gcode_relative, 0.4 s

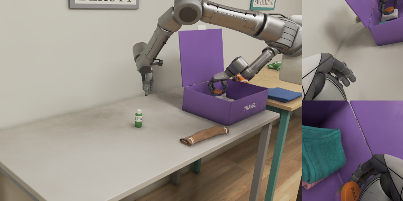R 594 -173 103, 15 -36 -92, 93 38 0, 49, tips 13 19 134, 25 84 135, 7 85 136, -11 79 132. L 637 390 192, -5 -4 -100, -61 79 0, 66, tips 12 -10 134, 25 -92 135, 7 -92 135, -11 -93 131. Base. Camera -479 1556 667, 65 -69 -31, -71 -70 7

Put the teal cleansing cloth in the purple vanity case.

T1 G91 G1 X4.5 Y-2.0 Z-3.7 A-0.6 B1.5 C7.0 S34.3
T1 M100 (thumb) -1.0 0.8 0.0
T2 G91 G1 X6.0 Y8.6 Z-8.7 A0.0 B0.0 C0.0 S66.4
